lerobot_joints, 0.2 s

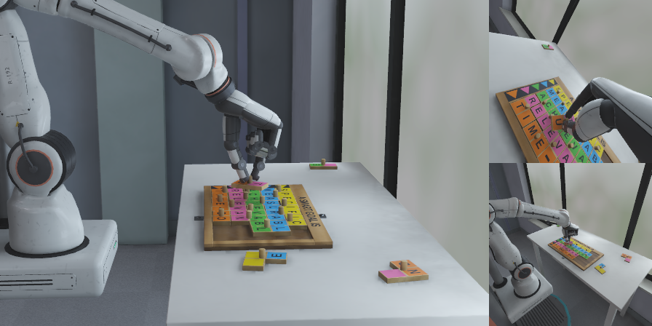R joints 3 -18 133 21 41 -61, 489 65 85, 1 1 -100, 90 44 1, 0, tips 21 52 176, 23 80 178, 9 63 92, -14 60 82, -31 58 74. Torso joints 304. Base. Camera 384 -1474 448, 6 97 -22, 100 -6 0
{"j1.pos": 3.0, "j2.pos": -18.0, "j3.pos": 133.0, "j4.pos": 21.1, "j5.pos": 41.0, "j6.pos": -61.2, "grip.pos": 0, "thumb_x.pos": 21.1, "thumb_y.pos": 52.0, "thumb_z.pos": 176.2, "index_x.pos": 22.8, "index_y.pos": 79.7, "index_z.pos": 178.1, "middle_x.pos": 9.4, "middle_y.pos": 63.1, "middle_z.pos": 91.9, "ring_x.pos": -14.2, "ring_y.pos": 59.6, "ring_z.pos": 81.6, "little_x.pos": -30.7, "little_y.pos": 58.2, "little_z.pos": 74.1, "t1.pos": 304.0, "forward.pos": 0.0, "left.pos": 0.0, "turn_left.pos": 0.0}

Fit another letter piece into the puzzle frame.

{"j1.pos": 11.8, "j2.pos": -16.8, "j3.pos": 131.8, "j4.pos": 24.8, "j5.pos": 51.3, "j6.pos": -82.4, "grip.pos": 0, "thumb_x.pos": 21.6, "thumb_y.pos": 57.5, "thumb_z.pos": 175.2, "index_x.pos": 23.6, "index_y.pos": 74.3, "index_z.pos": 176.3, "middle_x.pos": 9.3, "middle_y.pos": 63.1, "middle_z.pos": 92.0, "ring_x.pos": -14.3, "ring_y.pos": 59.9, "ring_z.pos": 81.3, "little_x.pos": -29.5, "little_y.pos": 57.4, "little_z.pos": 74.8, "t1.pos": 304.1, "forward.pos": -0.1, "left.pos": 0.1, "turn_left.pos": 0.0}
